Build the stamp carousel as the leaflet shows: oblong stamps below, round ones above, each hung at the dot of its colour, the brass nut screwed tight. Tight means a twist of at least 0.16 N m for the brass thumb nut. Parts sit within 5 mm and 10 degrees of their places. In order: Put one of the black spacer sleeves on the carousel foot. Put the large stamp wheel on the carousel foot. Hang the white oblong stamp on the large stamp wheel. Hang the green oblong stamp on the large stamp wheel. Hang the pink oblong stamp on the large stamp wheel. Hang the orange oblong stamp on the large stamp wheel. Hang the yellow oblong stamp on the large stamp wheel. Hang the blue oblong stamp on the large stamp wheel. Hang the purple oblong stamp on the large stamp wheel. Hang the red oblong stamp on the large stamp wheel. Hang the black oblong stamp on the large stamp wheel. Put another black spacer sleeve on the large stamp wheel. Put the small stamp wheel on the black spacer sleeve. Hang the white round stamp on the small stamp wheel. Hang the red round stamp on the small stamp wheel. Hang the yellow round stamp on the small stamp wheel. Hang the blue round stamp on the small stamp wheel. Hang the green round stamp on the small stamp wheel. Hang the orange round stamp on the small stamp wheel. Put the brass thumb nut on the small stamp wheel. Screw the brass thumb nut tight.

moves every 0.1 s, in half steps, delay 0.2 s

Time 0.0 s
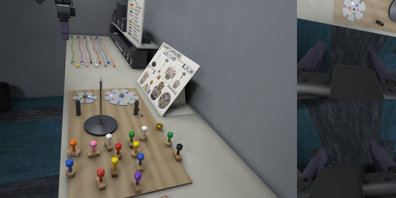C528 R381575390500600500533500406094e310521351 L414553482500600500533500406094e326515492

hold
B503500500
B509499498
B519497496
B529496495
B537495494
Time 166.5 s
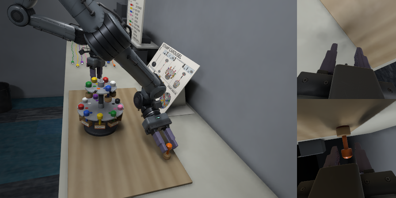C528 R534618387549545425584500555037e478527387 L440616514500600500453500412040e352540513

R498480502519500513500
R496458504536500524500
R496442506546496533496e490476386
R502452504542486531500e492462390
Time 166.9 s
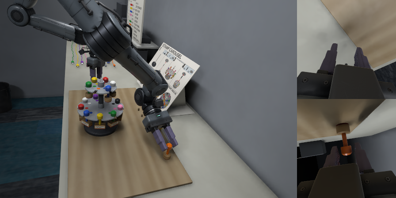C528 R533613388544560433584500555037e479525375 L440616514500600500453500412040e352540513

R502480502536472528500e501446404
R503498508536456534500e501432404
R501506508539442543500
R498506506538436549500
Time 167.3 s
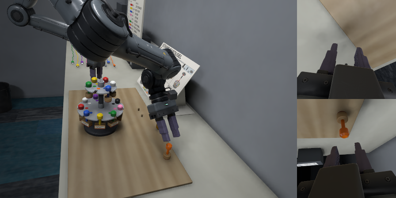C528 R534607389537583458574501567033e478514353 L440616514500600500453500412040e352540513

R496504504532436550500
R496502504523444544500
R496500500515456537500
R496500500510474523500
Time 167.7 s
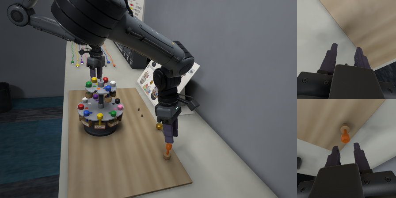C528 R533608390511599495531501595033e479505346 L440616514500600500453500412040e352540513

R498500500505490512500
hold
hold
hold
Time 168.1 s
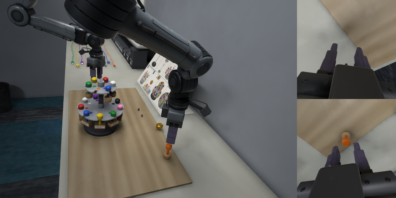C528 R533608390500600500519500598033e482504349 L440616514500600500453500412040e352540513

R498518500
R496534500
R496544502
R500544500500500498468
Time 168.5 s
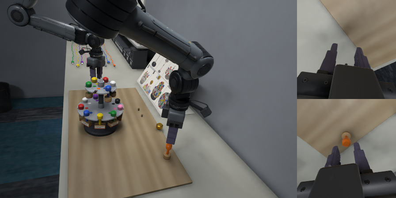C528 R533610389500600500519500598033e482506350 L440616514500600500453500412040e352540513

R502528500
R500512500
hold
hold
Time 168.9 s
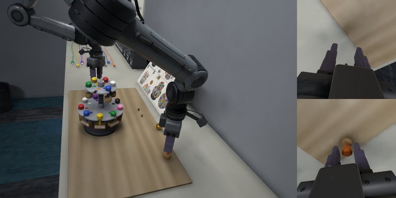C528 R532618390500600500519500598033e482509353 L440616514500600500453500412040e352540513

hold
hold
hold
R500488500
R500468500
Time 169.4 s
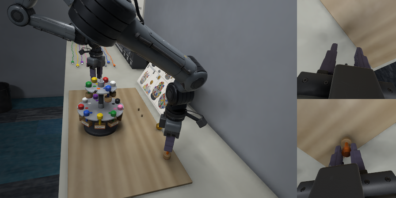C528 R532618390500600500519500598021e482509353 L440616514500600500453500412040e352540513

R502432500
R498402500
R480384503
R459380509e495442452
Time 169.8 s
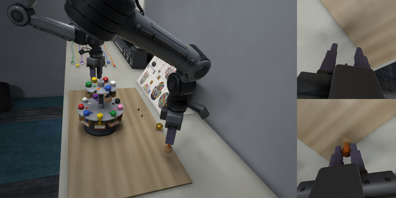C528 R532604390501600500519500598021e481503347 L440616514500600500453500412040e352540513

R427394515e495430452
R399418521e493428456
R379454525e490446467
R372484527500500504500e486476477
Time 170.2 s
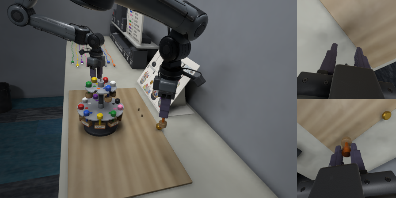C528 R514580394502600500519500598021e479489336 L440616514500600500453500412040e352540513

R372498529e487498487
R374502527e494500496
R376502527e500504504
R380500527e511506517
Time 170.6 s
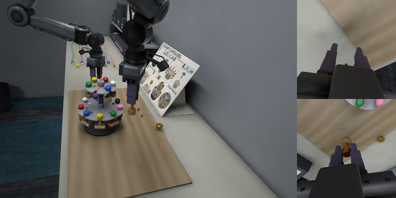C528 R490579399500600500519500598021e476486332 L440616514500600500453500412040e352540513

R388500526e522508527
R405500521e531502536
R435500513e526500532
R466498506e516500521
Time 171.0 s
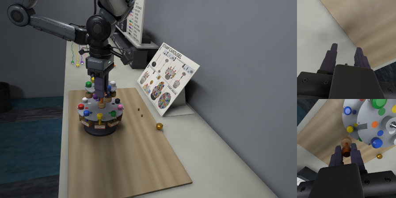C528 R463579405500600500519500598021e481487337 L440616514500600500453500412040e352540513

R486500503e509498511
Re502500506
hold
hold
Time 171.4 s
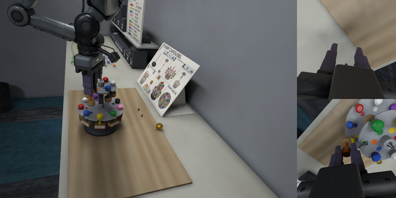C528 R461579406500600500519500598021e483487340 L440616514500600500453500412040e352540513

R500500504
R501500512
R504502524e527496536
R506504534e538490553
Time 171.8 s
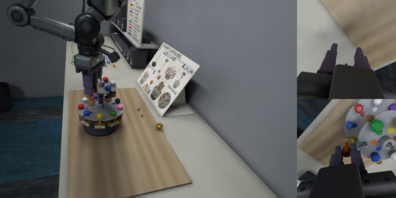C528 R461579407500600500519500598021e484487341 L440616514500600500453500412040e352540513

R509502537
R507502536
R504506526
R503510514500500500512
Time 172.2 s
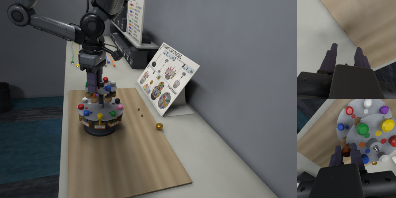C528 R462580415500600500519500598021e491487351 L440616514500600500453500412040e352540513

R500510504
R500506500
hold
hold
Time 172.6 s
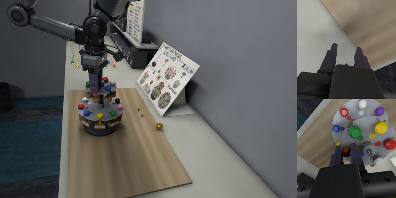C528 R463582416500600500519500598021e492488353 L440616514500600500453500412040e352540513

hold
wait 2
R500496500 L500496500
R500486500e502486504 L500486500e500486498
R500472500e502470504 L500472500e500470500
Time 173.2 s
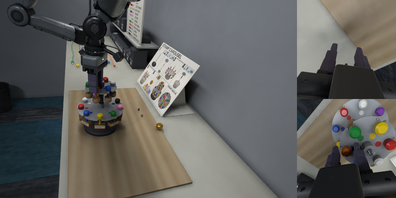C528 R463581416500600500519500598033e492488353 L440615514500600500453500412040e352540513

R500460500e500460502 L500460500e500460500
R500450500e502456502 L500452500e500458496
R500450500e502456502 L500452500e500460496
R500458500e500460502 L500458500e500460498
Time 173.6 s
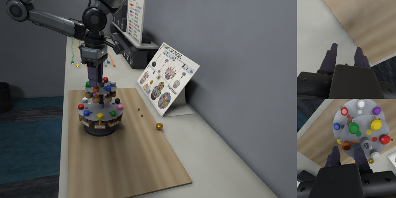C528 R463573416500600500519500598033e492480354 L440607514500600500453500412040e352532512

R500464500e500462502 L500462500e500460500
R500464500e500462500 L500462500e500460500
R500460500e500462500 L500460500e500460500
R500458500e500462500 L500460500e502460500
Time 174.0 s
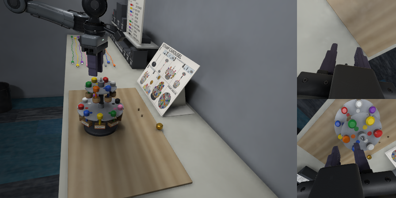C528 R463562416500600500519500598033e492471354 L440597514500600500453500412040e352524512

R500462500e500462502 L500462500e502460502
R500462500e500460502 L502462500e502460500
R500466500e500464500 L500466500e502460502
R500478498e498472500 L500476500e502466506
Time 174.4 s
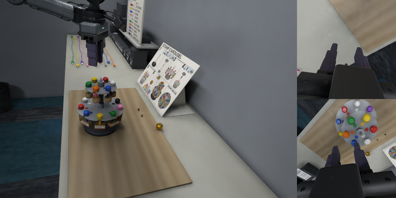C528 R463555416500600500519500598033e492462354 L440589514500600500453500412040e352515512

R500492500e498488500 Le502482504
R500498500
hold
hold
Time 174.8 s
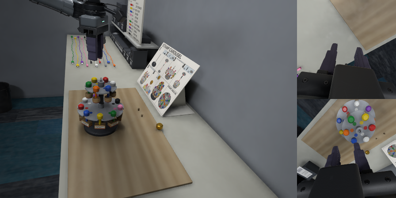C528 R463552416500600500519500598033e492458353 L440586514500600500453500412040e352510513

hold
B500500501
B500500510
B502500526
B503500542
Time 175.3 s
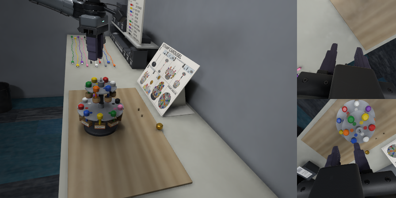C528 R463552417500600500518500598033e493458354 L439586514500600500454500411040e352510512

B504500554
B505499562
B505499566
B505500566
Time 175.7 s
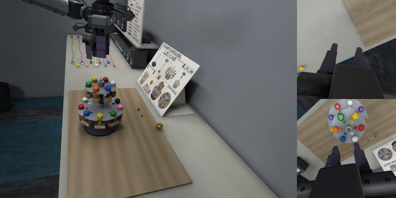C528 R469552428500600500503500600033e508458371 L430586520500600500468500405040e344510504

B505500561
B504500551
B503500536
B502500520
